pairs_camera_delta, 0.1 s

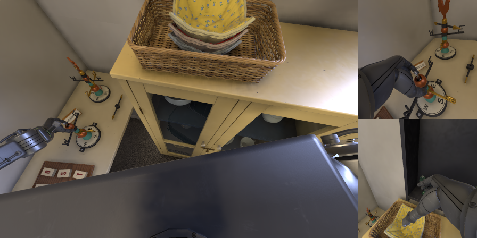R 122 -311 72, -64 13 76, 12 -96 26, 81, tips 13 -10 103, 18 89 104, 3 90 105, -11 90 102, -24 88 86. L -490 33 635, 23 15 96, 76 60 -27, 26, tips 12 -13 104, 13 -65 105, 5 -37 61, -8 -33 52, -18 -33 48. Base. Camera 750, 0 -42 -91

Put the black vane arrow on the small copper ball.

R: position x=+0 y=+0 z=+0 | L: position x=+4 y=-24 z=-38 rotation rx=-0.3 ry=-1.1 rz=-0.1 grip=+1 thumb thumb_x=+0 thumb_y=+0 thumb_z=+0 index index_x=+0 index_y=-1 index_z=+0 middle middle_x=+0 middle_y=+0 middle_z=+1 ring ring_x=+0 ring_y=+0 ring_z=+2 little little_x=+1 little_y=+1 little_z=+1 | base forward=+0 left=+0 turn_left=+0.0
